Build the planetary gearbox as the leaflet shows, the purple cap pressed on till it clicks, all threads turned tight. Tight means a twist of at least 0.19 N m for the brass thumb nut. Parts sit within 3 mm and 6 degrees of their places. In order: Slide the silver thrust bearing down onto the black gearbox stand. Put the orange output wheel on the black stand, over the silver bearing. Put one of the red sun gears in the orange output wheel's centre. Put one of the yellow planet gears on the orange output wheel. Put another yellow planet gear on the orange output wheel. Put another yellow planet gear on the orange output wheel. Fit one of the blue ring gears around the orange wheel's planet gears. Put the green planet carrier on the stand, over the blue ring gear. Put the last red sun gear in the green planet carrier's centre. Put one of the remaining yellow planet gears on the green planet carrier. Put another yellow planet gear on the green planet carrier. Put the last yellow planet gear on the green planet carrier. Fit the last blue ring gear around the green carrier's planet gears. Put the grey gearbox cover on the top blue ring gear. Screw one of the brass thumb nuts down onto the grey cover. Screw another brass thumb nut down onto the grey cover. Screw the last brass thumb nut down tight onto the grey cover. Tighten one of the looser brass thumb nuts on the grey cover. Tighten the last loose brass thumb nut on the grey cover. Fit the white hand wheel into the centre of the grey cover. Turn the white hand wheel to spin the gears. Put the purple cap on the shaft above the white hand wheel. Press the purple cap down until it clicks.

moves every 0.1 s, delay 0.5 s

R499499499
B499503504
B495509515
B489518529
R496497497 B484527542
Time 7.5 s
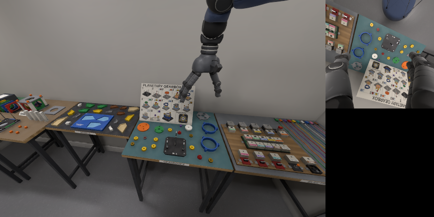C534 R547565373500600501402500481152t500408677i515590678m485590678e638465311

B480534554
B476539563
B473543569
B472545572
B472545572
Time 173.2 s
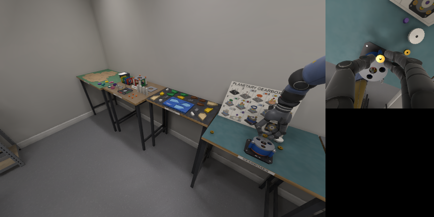C534 R657631375500600500599500484023t500476676i515522678m485522678e648464295

hold
R499499499500503500500t500504500i500495500m500494500e509507500
R499499500500506500500e514510496
R499498500500507500500t500504500m500494500e516511494
R499498499500510500500t500499500i500495500m500494499e517511493
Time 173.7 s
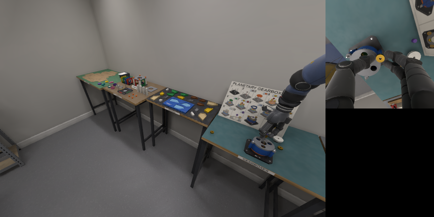C534 R657631374500600500595500532023t500476676i515522678m485522678e640460300

R499498499500525500500i500495500m500499499
R499498500500542500500t500501500i500501500m500498499
R499499500500549499500t500505499i500499499m500496499
R499499499500550499500t500509498i500496498m500492498
R499498500500550500500t500510496i500493497m500490497
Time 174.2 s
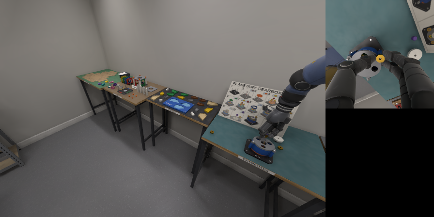C534 R657631374500600500597500524016t500479677i515517678m485517679e644462297

R499498500500551500500
R499498500499550500500t500509496i500493497
R499498500499550500500t500509497m500490497e517518496
R499498500500550499500
R499498499500551499500
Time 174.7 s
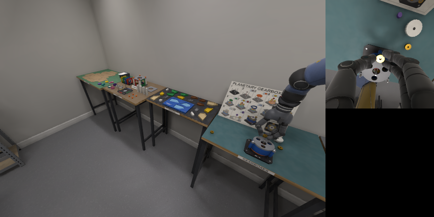C534 R657631375500600501584500445013t500480677i515515678m485517679e655469291

R499498499500551500500
R500498499500550500500
R499498499499548499500e513518497
R499498499499548499500
R499498500500549500500
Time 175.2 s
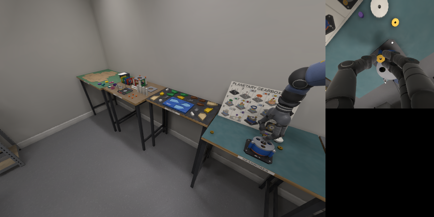C534 R657631375500600500503500400012t500481676i515515677m485516679e665478285

R499498499500549500500
R499498499500548500500e511519498
R499498499500548500500
R499497499499548499500
R499498499499548500500
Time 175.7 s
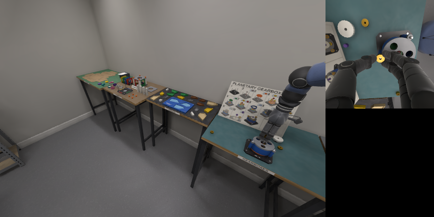C534 R657631375500600500421500438012t500481676i515515677m485515679e673488281

R498498499500546500500e507514499
R498497499500543499500e503506501
R498498499500542499500
R498498500500545500500e508516498
R499498499500547500500
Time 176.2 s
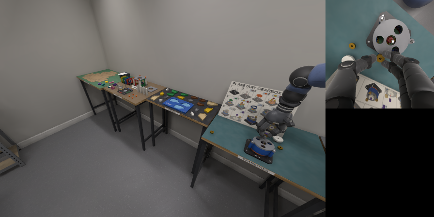C534 R657631374500600500403500526012t500480676i515515677m485515679e680498277

R499498499500548500500
R498497499500549500500
R498497499500548500500i500495498e506516500
R498498500500548500500
R498498500500542500500
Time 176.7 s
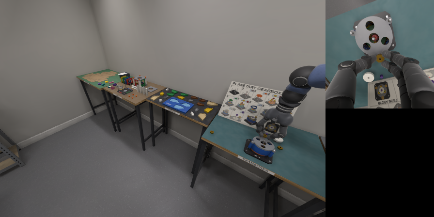C534 R657631374500600500456500590012t500480677i515515677m485515679e683504276

R498498500500524500500
hold
hold
R499497499500497500500t500509497i500495499m500492497e497494503
R499497499500491500500t500504499i500498500m500497499e495487503
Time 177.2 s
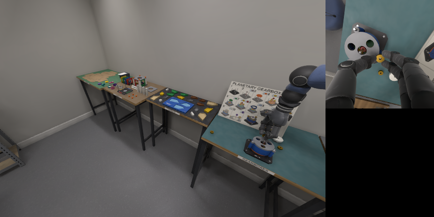C534 R657631374500600500543500590012t500480677i515515677m485515679e687513274

R499498499501475500500t500499500i500500499m500501500
R499498499501459500500t500498500i500502500m500502500e494486502
R500498499500452500500t500497500i500503500m500503500
R500498499500451500500t500497500i500504500m500504500
R500498499500451501500t500497500e493485503
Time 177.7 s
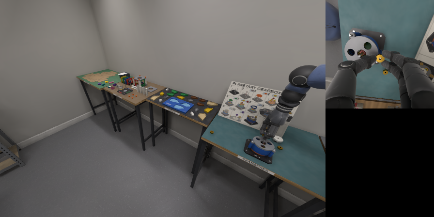C534 R656631374500600500553500585012t500480677i515515678m485515679e687514275

R500498499500451501500m500502500
R500498499501451500500t500501499i500502500m500503499
R500498499501451500500e491485505
R500498499500451500500i500502501
R500498500500451500500t500501500
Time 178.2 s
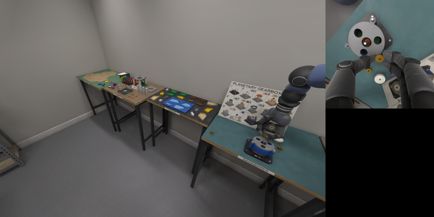C534 R657631374500600500476500597020t500476677i515518678m485519679e684505276

R500498500501452501500e489485507
R500498499501451501500
R499498499501451500500
R499498499501451500500
R499499499500451500500
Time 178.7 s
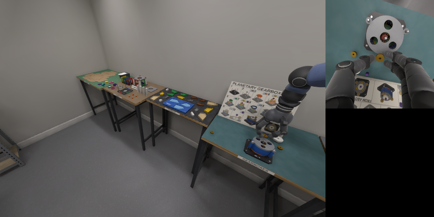C534 R657631375500600500408500539023t500476676i515521678m485522678e678495279

R498498500500452500500e485485512
R498498500501452500500
R499497499501451500500
R499498499501452501500e485486512
R499498499500451501500
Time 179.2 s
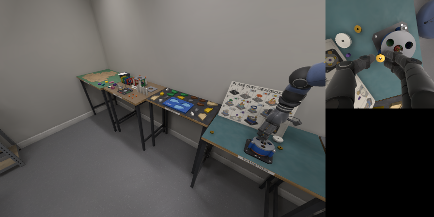C534 R657631375500600500414500448023t500477676i515522678m485522678e671485282

R499498499500451500500
R498498499501450500500
R498498499501449501500
R499498497501449501500
R499498498501449500500e481489515
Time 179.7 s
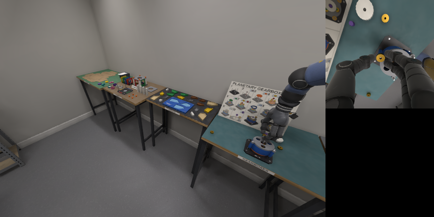C534 R657631375500600500490500401023t500477676i515522678m485522678e662475287

R499498498501450500500
R498498498500449500500
R499498498500449500500
R500498498500449500500e480493517
R500498498501461501500
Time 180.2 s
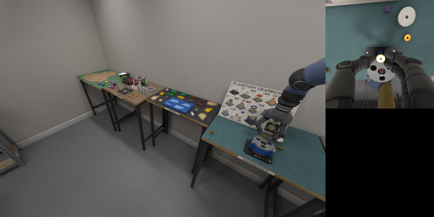C534 R657631375500600500576500435023t500477676i515522678m485522678e652467293

R499498498501482501500
R499498499500495500500
hold
hold
R499498499500504500500t500504500i500494499m500495500
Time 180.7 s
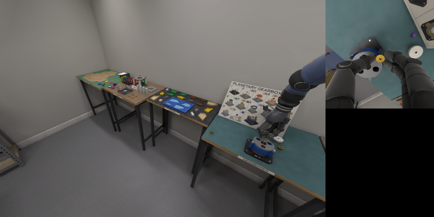C534 R657631374501600500597500524023t500477676i515522678m485522678e640460300

R499498499500506500500e514509496
R500498499501507500500t500504500i500494500m500495500e519511492
R500499499501510500500t500504500i500495500m500495500e518512493
R499499499500525500500t500501500i500501500m500499500
R499499500499542500500t500504498i500498499m500497499
